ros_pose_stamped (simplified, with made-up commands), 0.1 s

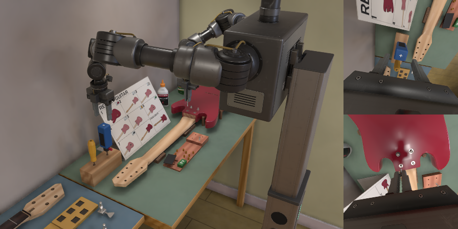R 512 -322 147, 0 0 -100, -100 1 0, 8. L 635 205 272, 0 0 -100, -100 2 0, 60. Base. Camera -230 1084 951, 45 -75 -49, -86 -51 -1
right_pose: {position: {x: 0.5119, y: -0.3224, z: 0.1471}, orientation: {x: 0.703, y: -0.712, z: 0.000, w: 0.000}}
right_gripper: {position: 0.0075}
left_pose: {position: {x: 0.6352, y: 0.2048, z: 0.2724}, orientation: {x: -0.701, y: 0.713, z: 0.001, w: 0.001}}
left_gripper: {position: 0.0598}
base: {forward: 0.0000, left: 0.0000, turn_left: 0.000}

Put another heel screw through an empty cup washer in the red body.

right_pose: {position: {x: 0.5110, y: -0.3222, z: 0.1379}, orientation: {x: 0.703, y: -0.712, z: 0.000, w: 0.000}}
right_gripper: {position: 0.0000}
left_pose: {position: {x: 0.6352, y: 0.2050, z: 0.2724}, orientation: {x: -0.701, y: 0.713, z: 0.001, w: 0.001}}
